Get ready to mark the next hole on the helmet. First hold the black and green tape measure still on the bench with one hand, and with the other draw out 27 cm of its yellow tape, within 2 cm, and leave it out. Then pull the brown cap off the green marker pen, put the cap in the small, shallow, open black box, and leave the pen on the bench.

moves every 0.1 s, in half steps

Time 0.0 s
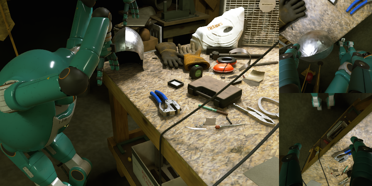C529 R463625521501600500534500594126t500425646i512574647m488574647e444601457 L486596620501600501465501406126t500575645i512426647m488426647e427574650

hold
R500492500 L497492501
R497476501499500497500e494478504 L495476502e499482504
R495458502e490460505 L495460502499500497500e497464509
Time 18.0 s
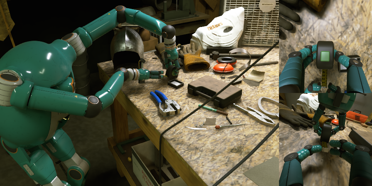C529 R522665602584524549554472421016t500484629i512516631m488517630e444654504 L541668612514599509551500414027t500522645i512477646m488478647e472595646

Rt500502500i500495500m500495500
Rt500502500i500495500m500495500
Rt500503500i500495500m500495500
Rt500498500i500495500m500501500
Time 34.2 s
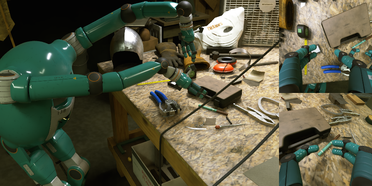C529 R566659533580560498515477404030t500476630i512523631m488523630e451627503 L557633576517598504526500403046t500532645i512469647m488469646e484586612

hold
hold
R500510500e502510501 L500510500
R499530502501500503500e505542498 L501530498501500503500e515540505
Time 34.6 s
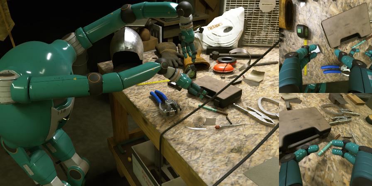C529 R566660533580560498515478404030t500476630i512523631m488523630e451628503 L557634576517598504526500403046t500532645i512469647m488469646e484587612

R499550502e510578491 L503548499e524574510
R503554499e510594491 L502552501501500503500e524586517
R503534497e508584496 L500536500e518574517
R500516500499500497500e504566506 L496518501499500497500e513560511
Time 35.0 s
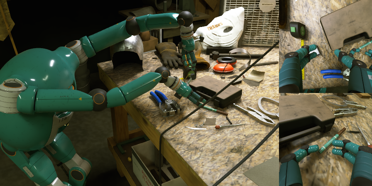C529 R566670533579561499515478404030t500476630i512523631m488523630e453645502 L558644576516599505526501403046t500532645i512469647m488469646e489603615

R499498502e498536512 L496500501e510538508
R500492500499500497500e496514511 Le504518501
R500502500500500500500e500500500 L500502500
Re502500494
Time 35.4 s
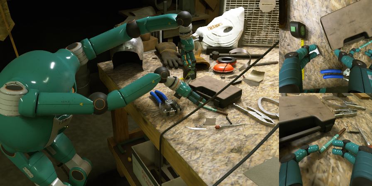C529 R566669533580561499515478404030t500476630i512523631m488523630e453650503 L557643576517598504526500403046t500532645i512469647m488469646e490607616

hold
L500500500
hold
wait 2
Le494484500
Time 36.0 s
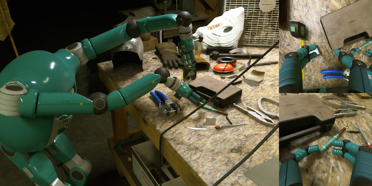C529 R566670533579561499515478404030t500476630i512523631m488523630e453650503 L557644577517598505526500403046t500532645i512469647m488469646e490607616

L500500500e490472499
Le490472499
L502498501e488474498
Le489474496
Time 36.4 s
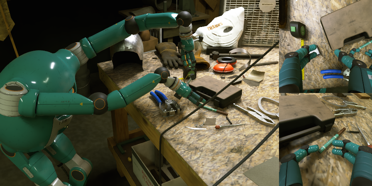C529 R566670533579561498515478404030t500476630i512523631m488523630e453650503 L557644576517599505526500403046t500532645i512469647m488469646e488601616

Le491478495
L499498502e491478497
Le495486496
hold
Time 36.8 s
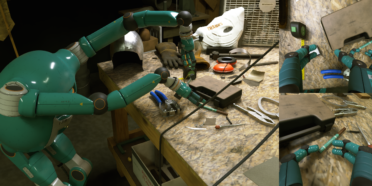C529 R566670533579561499515478404030t500476630i512523631m488523630e453650503 L557644577516599505526500403046t500532645i512469647m488469646e486597615

hold
hold
R515504501499502497500
R527508501499504496500
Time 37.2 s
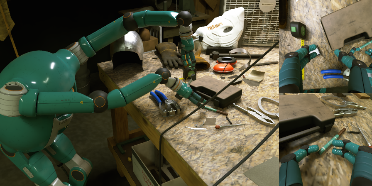C529 R568671533580560497514478404030t500476630i512523631m488523630e453648504 L557644577516599505526500403046t500532645i512469647m488469646e486597615

R518512502
R506518500
R501518498500502500500
R500512500
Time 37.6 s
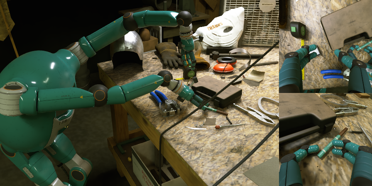C529 R570674533580559496512478403030t500476630i512523631m488523630e453643508 L557644577516599505526500403046t500532645i512469647m488469646e486597615

hold
R500504500
Rt500499500
hold
Rt500504500i500496500m500496500
Rt500505500i500495500m500495500
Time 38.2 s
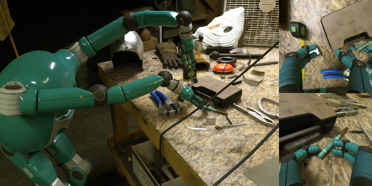C529 R570674533580559497512478403028t500477629i512523631m488522630e453643508 L557644577516599505526500403046t500532645i512469647m488469646e486597615

R501506498i500495500m500495500
R501506498t500503500i500495500m500495500
Rt500502500i500495500m500495500
Rt500503500i500495500m500495500
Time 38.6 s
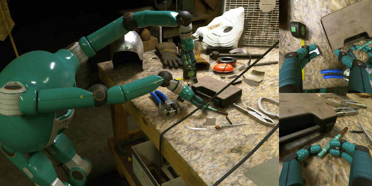C529 R570674533581559497512478403017t500481630i512515631m488516630e453643508 L557644577516599505526500403046t500532645i512469647m488469646e486597615

Rt500503500i500495500m500495500
Rt500504500i500495500m500495500
R500508500t500499500i500495500m500501500
Ri500495500m500501500
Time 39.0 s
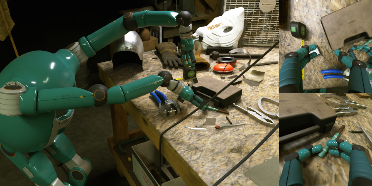C529 R570674533581559496512477403012t500483630i512510631m488515630e453643508 L557644577516599505526500403046t500532645i512469647m488469646e486597615

Rt500497500i500495500
Rt500501500i500498500
Rt500509496i500495497m500494498
Rt500516491i500490493m500488494 Lt500506502i500494502m500494502
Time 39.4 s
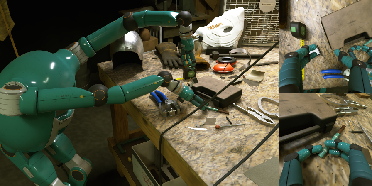C529 R570674533581559496512477403005t500487628i512505629m488515630e453643508 L557644577516599505526500403046t500532646i512469647m488469647e486597615

Rt500519488i500487491m500483492 Lt500517504i500480504m500480504
Rt500514491 Lt500534502i500471502m500468502
Rt500515491i500493497m500483492 Lt500533499i500465498m500469499
R500506500t500515490i500492496m500482491 Lt500526496i500475496m500476496
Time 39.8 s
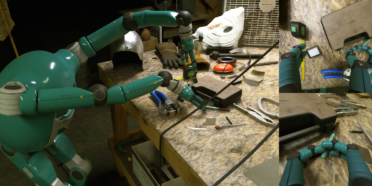C529 R570674533581559496512477403000t500490627i512499626m488515630e453643508 L557644577516599505526500403106t500563649i512440650m488439650e486597615

Rm500481490 Lt500512497
Rt500516489i500492494m500480490 Lt500505498
hold
R501506498 Lt500497500i500504500m500504500
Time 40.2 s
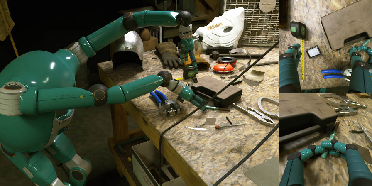C529 R570674533581559496512477403000t500491628i512498627m488515631e453643508 L557644577516599505526500403126t500575646i512426647m488427647e486597615

R499500497 L501498498t500488500i500512500m500512500
R497494497i500491494m500478489 L499494496
R486490491500508500500 L497490490502500501500t500490499i500510499m500510499
R472484488500516500500 L496486488503498503500t500493499i500510499m500511499
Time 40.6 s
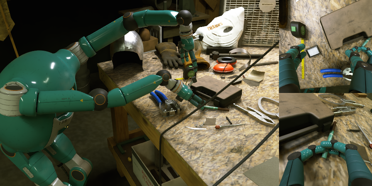C529 R567673531580559493508477403000t500492628i512497627m488515632e453647506 L557642575516599505526501403103t500561646i512441647m488441647e486597614

R456464491500516500500t500517488i500491493m500478487 L493484485503498503500t500494500i500511500m500511500
R448436499 L491482482504498506500t500494500i500512500m500512500
R450416515500492500500m500477485 L487482476506498506500t500494500i500513497m500513496
R455412533500474500500 L486482468507498509500t500493500i500512493m500512492
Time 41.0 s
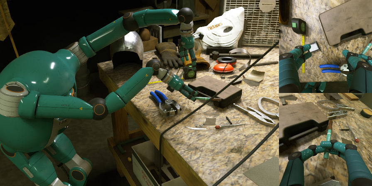C529 R557658533580559493508478403000t500493628i512497627m488515633e452655501 L555638571511599509527506404079t500553646i512457645m488458644e487595607

R443432542500460500500 L484486461507498509500t500492500i500514485m500514485
R425460544500454500500e492542468 L480492455509498511500t500491497i500512487m500511488
R417480543500454500500 L477500450511496512500t500491494i500510492m500510493
R415490543500454500500 L477508450512496513500t500491490i500508497m500504497
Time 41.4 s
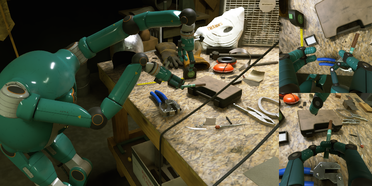C529 R541651542579559519538477410000t500493628i512497627m488515633e451663495 L550637561502599516528515405053t500542641i512472631m488472631e488596594

R421494538500458500500 L480518455511498512500t500487486i500505499m500505499
R431496533500464500500t500515490m500476484 L482526460509498511500t500489490i500503500
R446498528499472502500 L487526470506498508500t500491494
R459500522501478503500 L492522480504498506500t500494498
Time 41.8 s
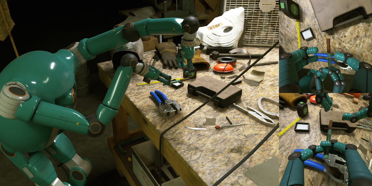C529 R528650548573559535557477421000t500492628i512497627m488515633e448670493 L547642554495598521528522407037t500529630i512475631m488475630e488600581

R476498513502486501500t500514490i500492494m500477484 L497512490t500505504i500502499m500502500
Rt500511494i500495497m500480487 Lt500498501i500501500m500500501
Rt500507497i500497499m500482489
Rt500506497i500498499m500484490 Lt500495498
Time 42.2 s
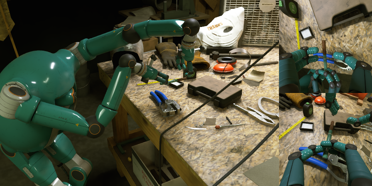C529 R525650550570559540562477425000t500491630i512497629m488514633e447671493 L547643553494597522528523407033t500527630i512476631m488476631e488602579

L499504502t500495499i500504500m500505500
L497518508500492500500t500495499i500505500
L495534513499484502500i500505500m500506500
L497540514499482502500t500497500i500505500m500505500
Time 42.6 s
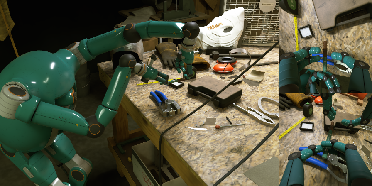C529 R525650550570559540562477425000t500491630i512497629m488514633e447671493 L546648555491597521535523409023t500522629i512481631m488481631e490602583

L498538512499482502500t500497500i500505500m500505500
L497528509499486502500t500497500i500505500m500506500
L495522507499490502500t500496500i500505500m500506500
Lt500496500i500505500m500506500
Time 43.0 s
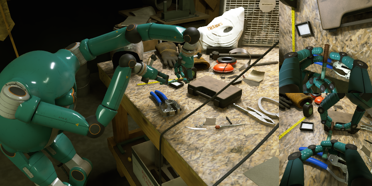C529 R525650550570559540562477425000t500491630i512497629m488514633e447671493 L545654557488597520543523413013t500518630i512487631m488488631e491604587

L499504502t500496500i500505500m500506500
Lt500496500i500505500m500506500
Lt500495500i500505500m500506500
Lt500500499i500505500m500501499
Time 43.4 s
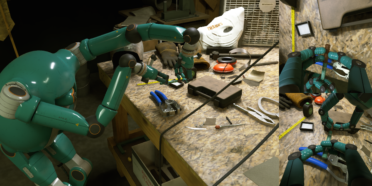C529 R525650550570559540562477424000t500491630i512497629m488513632e447671493 L545654557488597520543523413006t500515631i512492631m488491633e491605587

Lt500493495i500504497m500508494
R498500499 Lt500486490i500509493m500513490
R496500499 Lt500481486i500512490m500518487
R494500498t500509494i500497497
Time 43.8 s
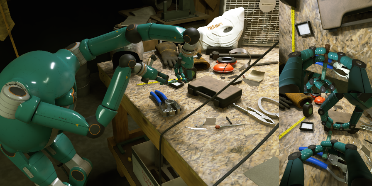C529 R525650550570559540561477424000t500491630i512497629m488513632e447671492 L545654557488597520543523413005t500514630i512493630m488491632e491605588

R494500500t500511493i500495496m500483489 Lt500480486i500514491m500519487
R494500500t500512492i500494495m500482488
Rt500514490i500492494m500480487
Rt500515488i500491492m500479485
R494500500t500517487i500490492m500477484
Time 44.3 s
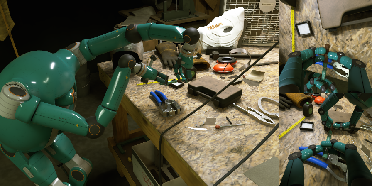C529 R524650550571559540561477424000t500491630i512497629m488514633e447672492 L545654556488597520542523412004t500513630i512493630m488491633e491604588

hold
R492498499i500490492 Lm500520485
R490498499m500476483
R491498497t500516488m500477484 Lt500485491i500510495m500520487
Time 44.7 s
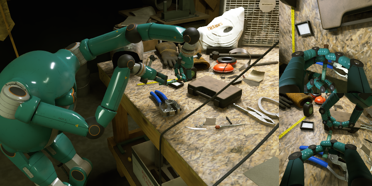C529 R523650549571559540561477424000t500492630i512497629m488514633e447672492 L545654556488597520542523412000t500508627i512501626m488492632e491604588

R491498497t500517487
R487498495i500490491m500476483 Lt500486491i500509495m500521485
R480500491t500516488i500491492m500477484e498506487 Lt500485490i500509494m500523484
R471500486t500515489i500492493m500478485 L502500501
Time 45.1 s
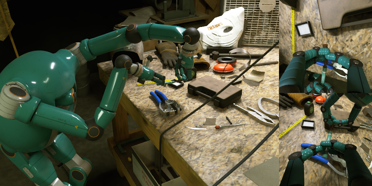C529 R520650548570559540561477424000t500492630i512496629m488514633e446673491 L545654557488597520543523413000t500507628i512502627m488495632e491605587

R459500479t500511493i500495496m500481488 L506498502
R451498477499502502500t500508495i500497498m500484491 L509500505500498500500t500488491i500509495m500514490
R470494477499510502500t500510493i500496496m500483489 L505502510501488498500t500493496i500503498m500505495
R503490480498522499500t500512492i500494495m500481488 L501504515502478494500t500492496
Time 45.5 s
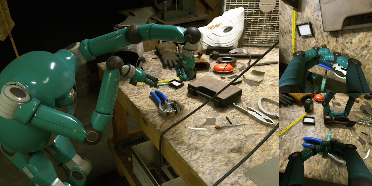C529 R513649542572559536557478421000t500491630i512497629m488514633e445677488 L546654558488597520548523416000t500504626i512501627m488501629e491605587

R541498487498536499500i500495495 L497506522503466492500i500504498
R568510494500546500500t500508494i500497497m500484490 L495508526503456491500t500490494i500506497m500507494
R582516495501550498500t500509494 L496508528504452489500t500492494e494484540
R571512497499540497500t500512492i500495495m500482488 L496506524503460491500t500494496i500505498m500506496
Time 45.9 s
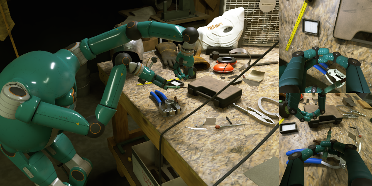C529 R525650541580559514533478408000t500491630i512497629m488513632e447672493 L545655563489598519571521433000t500503626i512500627m488500629e491603595

R537506498499520497500t500514490i500493494m500480487
Rt500515489i500492493m500479486
Rt500514490i500493494m500480487 L500500500500500500500i500504498m500505496
R500500500500500500500t500510493i500496496m500483489 Lt500495497i500503499m500504496
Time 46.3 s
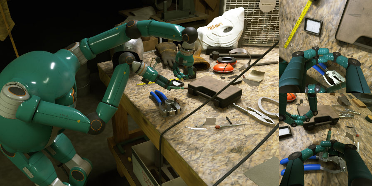C529 R530651540581558507524477406000t500491630i512497629m488513632e448670496 L545656565489598519577520439000t500503627i512500628m488499630e491602597

R500500500t500508495i500497498m500484491 Lt500498499i500501500m500502498
Lt500500499i500500501m500501498
Ri500497497 Lt500502500i500498501m500499499
Lt500504501i500496502m500498500
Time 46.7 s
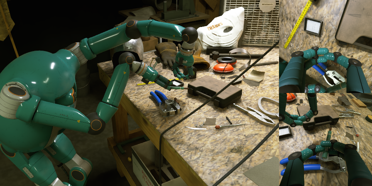C529 R530651540581558507524477406000t500491630i512497629m488513632e448670496 L545656564489598519577520439000t500505627i512499628m488498630e491602597

hold
Lt500507506i500492506m500493505
Lt500522516i500475517m500477516
Lt500546520i500450519m500454520
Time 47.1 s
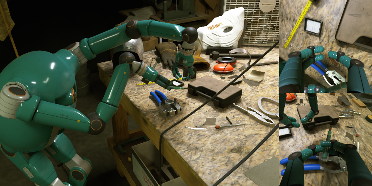C529 R530651540581558507524477406000t500491630i512497629m488513632e448670496 L545656565489598519577520439009t500515635i512488637m488489637e491602597

Lt500556512i500445513m500441511
Lt500543502i500457501m500458502
Lm500477497
Lt500510497i500488497m500488497
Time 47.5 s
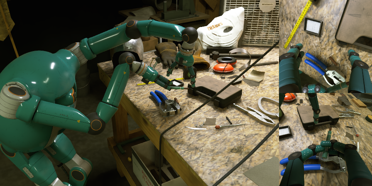C529 R530651540581558507524477406000t500491630i512497629m488513632e448670496 L545656565489598519577520439121t500571647i512432649m488433649e491602597

Rt500508495 Lt500505498i500494498
R502500501t500508494m500485491 L499500502500498500500t500500499i500500499m500499498
R515502501500508500500 L501498509497484497500t500490499i500510499m500510499
R532506500500518500500 L503494516493466491500t500488499i500511499m500510499
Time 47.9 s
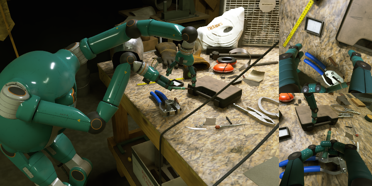C529 R532651540581558504521477405000t500491630i512497629m488513632e448669496 L545655566489598517582518445116t500568646i512434647m488434647e491602598

R551510499500530500500 L504492520491456489500t500489499i500510499m500510499
R568514498499540497500t500510494 L503492522489452488500t500492500i500511500m500511500
R570518495499538497500t500512493i500495496m500483490 L504494520491458490500t500494500i500512500m500512500
R563520494501532498500t500514491i500494495m500481489 L502496518493466491500t500495500i500512500m500512500
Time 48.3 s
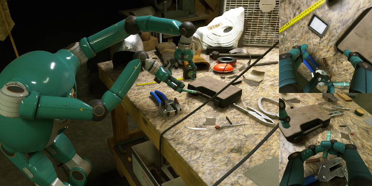C529 R546655539580558482495477403000t500491630i512497629m488513632e450659505 L546654570493600507596508474092t500557645i512448647m488448647e489600607

R558522492501530498500t500515489i500492493m500480487 L502496513494470494500t500494500i500512500m500512500
R555532487499526497500t500517487i500491492m500478485 L502494513494472494500t500493500i500512500m500512500
R551550480499516497500t500518486i500490491m500477484 L502494513494470494500t500492500i500512500m500512500
R544562477500508500500 L502496513496470492500t500491500i500512500m500512500
